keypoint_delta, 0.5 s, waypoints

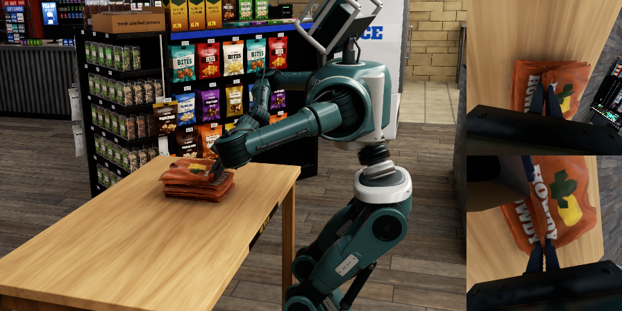R -39 597 1863, -56 82 13, -76 -56 32, 6. L -78 596 1755, -54 82 20, -76 -58 30, 7. Base. Camera 688, -1 29 96, 100 2 0

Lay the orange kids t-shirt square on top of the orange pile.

R503502499500499502507505500 L504504500503501498496496501 B500500500
